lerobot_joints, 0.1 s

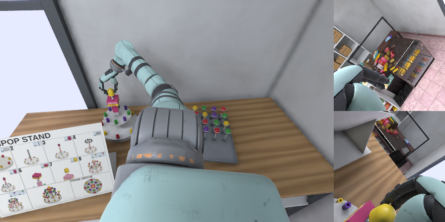R joints 3 61 39 61 110 -107 -28, 317 -680 251, 1 0 -100, 94 35 1, 23, tips 13 21 104, 20 57 105, 5 57 106. L joints 105 90 -62 108 131 -108 80, 416 291 606, 0 0 -100, -100 0 0, 81, tips 13 10 103, 18 -89 104, 3 -90 105. Torso joints 431. Base. Head -85 44. Camera 0 -84 718, 6 -72 -69, -100 -9 0
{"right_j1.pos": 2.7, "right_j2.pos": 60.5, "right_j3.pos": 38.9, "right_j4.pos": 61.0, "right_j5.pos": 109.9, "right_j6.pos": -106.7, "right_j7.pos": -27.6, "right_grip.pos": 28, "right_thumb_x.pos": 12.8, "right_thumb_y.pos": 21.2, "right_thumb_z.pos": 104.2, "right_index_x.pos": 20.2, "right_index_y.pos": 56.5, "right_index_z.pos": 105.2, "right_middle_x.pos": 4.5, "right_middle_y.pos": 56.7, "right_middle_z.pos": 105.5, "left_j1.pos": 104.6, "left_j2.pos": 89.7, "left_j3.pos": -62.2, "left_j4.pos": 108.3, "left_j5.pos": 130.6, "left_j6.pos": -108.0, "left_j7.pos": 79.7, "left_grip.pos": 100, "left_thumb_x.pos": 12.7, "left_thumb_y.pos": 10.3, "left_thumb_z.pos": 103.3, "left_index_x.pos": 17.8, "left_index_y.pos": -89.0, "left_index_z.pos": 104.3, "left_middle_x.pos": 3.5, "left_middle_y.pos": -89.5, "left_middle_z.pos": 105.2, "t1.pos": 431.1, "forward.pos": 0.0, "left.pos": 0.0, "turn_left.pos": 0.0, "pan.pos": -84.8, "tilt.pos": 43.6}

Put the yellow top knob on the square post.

{"right_j1.pos": 2.4, "right_j2.pos": 59.8, "right_j3.pos": 39.3, "right_j4.pos": 61.3, "right_j5.pos": 109.1, "right_j6.pos": -105.8, "right_j7.pos": -28.6, "right_grip.pos": 10, "right_thumb_x.pos": 13.8, "right_thumb_y.pos": 34.7, "right_thumb_z.pos": 100.6, "right_index_x.pos": 19.2, "right_index_y.pos": 50.1, "right_index_z.pos": 103.5, "right_middle_x.pos": 4.5, "right_middle_y.pos": 49.2, "right_middle_z.pos": 103.1, "left_j1.pos": 104.6, "left_j2.pos": 89.7, "left_j3.pos": -62.2, "left_j4.pos": 108.3, "left_j5.pos": 130.6, "left_j6.pos": -108.0, "left_j7.pos": 79.7, "left_grip.pos": 100, "left_thumb_x.pos": 12.7, "left_thumb_y.pos": 10.3, "left_thumb_z.pos": 103.3, "left_index_x.pos": 17.8, "left_index_y.pos": -89.0, "left_index_z.pos": 104.3, "left_middle_x.pos": 3.5, "left_middle_y.pos": -89.5, "left_middle_z.pos": 105.2, "t1.pos": 431.1, "forward.pos": 0.0, "left.pos": 0.0, "turn_left.pos": 0.0, "pan.pos": -84.8, "tilt.pos": 43.6}
